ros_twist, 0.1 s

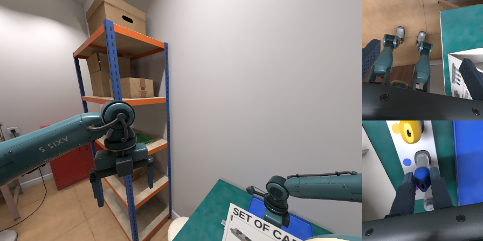R 263 -509 96, 0 0 -100, 38 -93 0, 21. L 414 -43 372, 0 0 -100, 0 -100 0, 110. Base. Camera 112 -44 632, 86 -45 -24, -47 -88 0

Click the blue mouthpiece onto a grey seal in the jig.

right_twist: {linear: {x: 0.000, y: 0.000, z: 0.000}, angular: {x: 0.00, y: 0.00, z: 0.00}}
right_gripper: {position: 0.000}
left_twist: {linear: {x: 0.000, y: 0.000, z: 0.000}, angular: {x: 0.00, y: 0.00, z: 0.00}}
left_gripper: {position: 0.110}
cmd_vel: {linear: {x: 0.000, y: 0.000}, angular: {z: 0.00}}
